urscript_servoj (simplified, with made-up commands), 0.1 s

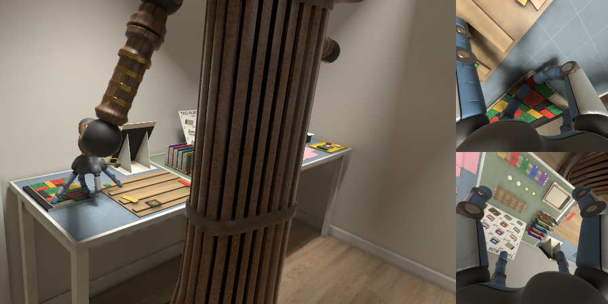R joints 78 77 -90 123 79 -97 -46, 534 -401 1246, 0 0 -100, 0 100 0, 195, tips 0 -110 179, 109 0 179, 0 109 179, -109 0 179. L joints -63 -28 53 102 22 -85 25, 429 358 819, 0 0 -100, -97 -24 0, 18, tips 0 19 163, 140 0 163, 0 -19 163, -140 0 163. Torso joints 610. Base. Camera -936 681 1470, 77 -56 -29, -56 -82 11
right: servoj([1.3660, 1.3482, -1.5727, 2.1534, 1.3831, -1.6900, -0.7944])
right: rq_move(0)
right: set_thumb([0.000, -0.110, 0.179])
right: set_index([0.109, 0.000, 0.179])
right: set_middle([0.000, 0.109, 0.179])
right: set_ring([-0.109, 0.000, 0.179])
left: servoj([-1.0912, -0.4831, 0.9223, 1.7754, 0.3812, -1.4751, 0.4355])
left: rq_move(232)
left: set_thumb([0.000, 0.019, 0.163])
left: set_index([0.140, 0.000, 0.163])
left: set_middle([0.000, -0.019, 0.163])
left: set_ring([-0.140, 0.000, 0.163])
set_torso([0.610])
set_base([0.000, 0.000, 0.0000])

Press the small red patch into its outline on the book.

left: servoj([-1.0904, -0.4835, 0.9215, 1.7769, 0.3810, -1.4751, 0.4364])
left: rq_move(228)
left: set_thumb([0.000, 0.021, 0.163])
left: set_middle([0.000, -0.021, 0.163])
set_base([0.000, 0.000, -0.0003])
